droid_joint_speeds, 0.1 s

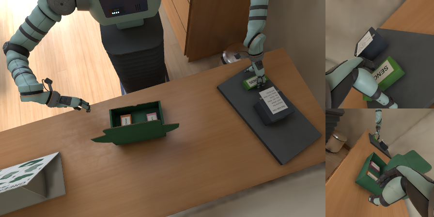R joints 26 63 -10 108 123 -84 -22, 449 -265 152, 9 14 -99, 28 95 16, 29, tips 13 18 105, 18 60 105, 3 60 105. L joints 22 99 -52 102 51 -30 80, 424 538 44, 2 1 -100, -94 -33 -2, 81, tips 13 11 103, 18 -90 104, 3 -89 105. Torso joints 248. Base. Camera 825 32 983, -34 4 -94, 20 98 -3

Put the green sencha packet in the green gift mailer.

[-0.02, 0.01, 0.02, 0.01, 0.01, 0.00, -0.01, 0.64, 0.000, 0.000, 0.000, 0.000, 0.000, 0.000, 0.000, 0.000, 0.000, 0.13, -0.06, -0.05, -0.11, 0.33, -0.12, -0.28, 0.00, 0.000, 0.000, 0.000, 0.000, 0.000, 0.000, 0.000, 0.000, 0.000, 0.000, 0.000, 0.000, 0.00]
